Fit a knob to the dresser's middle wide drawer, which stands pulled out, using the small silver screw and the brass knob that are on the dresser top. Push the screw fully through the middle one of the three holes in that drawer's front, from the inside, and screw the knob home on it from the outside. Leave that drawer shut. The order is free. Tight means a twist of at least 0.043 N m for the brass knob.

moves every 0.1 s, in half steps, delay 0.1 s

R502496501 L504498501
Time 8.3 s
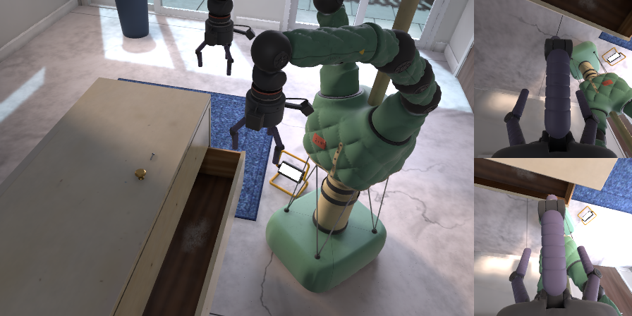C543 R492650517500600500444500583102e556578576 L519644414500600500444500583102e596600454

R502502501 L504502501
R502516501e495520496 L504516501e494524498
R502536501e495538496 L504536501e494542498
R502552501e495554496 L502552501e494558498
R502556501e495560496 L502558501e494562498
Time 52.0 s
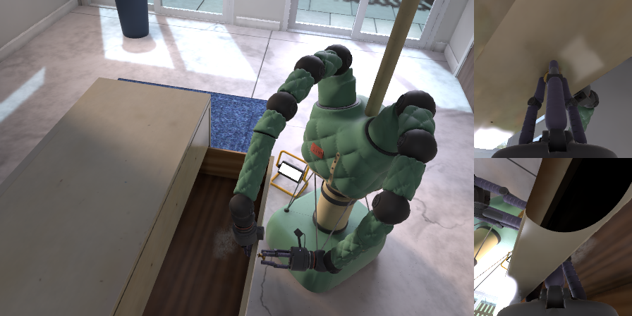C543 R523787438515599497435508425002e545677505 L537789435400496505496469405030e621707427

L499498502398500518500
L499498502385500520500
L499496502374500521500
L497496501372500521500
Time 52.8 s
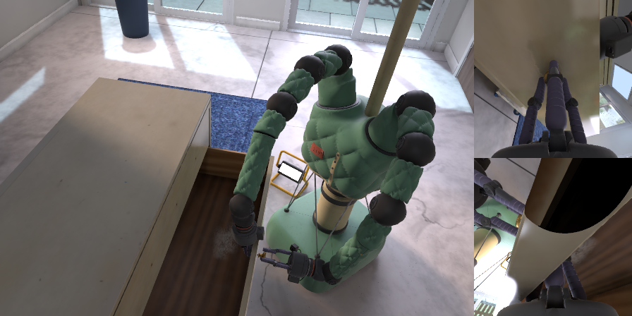C543 R523788438516599496434508425002e545677505 L537789435403487519514401502030e622713431

L497498501368500521500
L497496501368500521500
L497496501368500521500
L497496501369500522500
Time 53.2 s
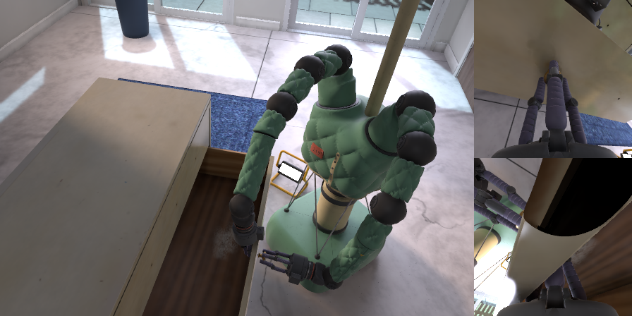C543 R523788438516599496434508425002e545677505 L537789435404491527525429566030e622711431

L497496501369500522500
L497496501369500524500
L497496501369500524500e502474513
R505496504 L497496501367500523500
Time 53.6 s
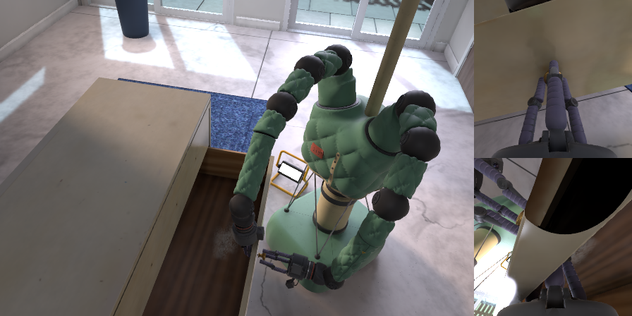C543 R523788438516599496435508425002e545677505 L537789435405500531531493595030e623706431

L497496501369500522500
L497496501369500522500
L497496501369500522500
L497496501367500523500
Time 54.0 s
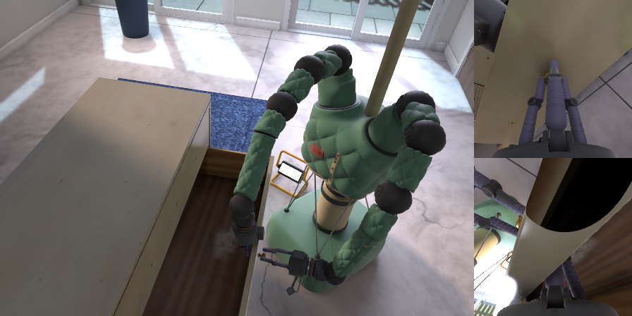C543 R523788438515599496435508425002e545677505 L537789435404509528527561575030e624701434

L497496501367500523500
L497498501369500522500e506498542
L497498501369500522500
L497496501369500522500
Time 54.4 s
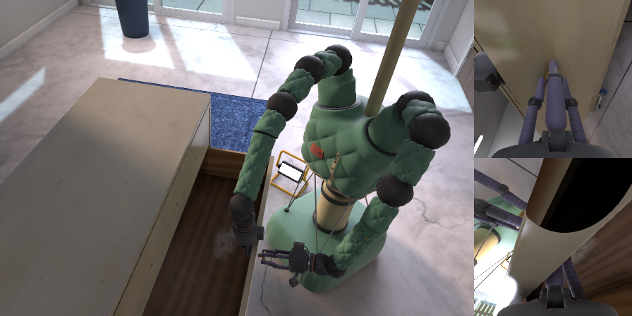C543 R523787438515599497435508425002e545677505 L537789435403513520518596524030e625699438

L497496501368500521500
L497496501368500521500
L497496501368500521500
L497498501369500522500e501532532
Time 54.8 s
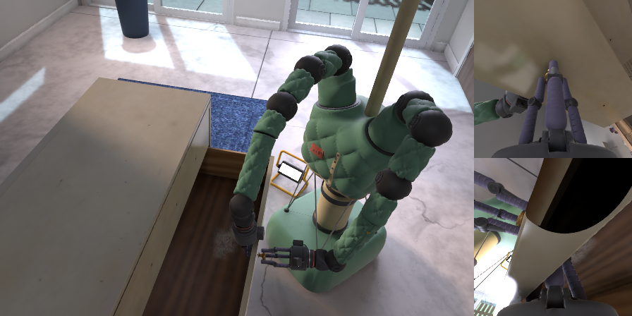C543 R523787438515599497435508425002e545677505 L537789435401511510504584446030e627701447

L498498499369500522500e498532518
L500498500376500520500
L502496501407500515500e498524506
L504496499
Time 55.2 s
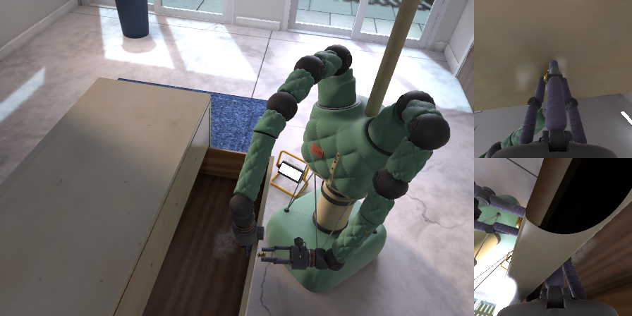C543 R523788438515599496435507425002e545677505 L537789435400504505496530405030e627706450

hold
hold
hold
hold
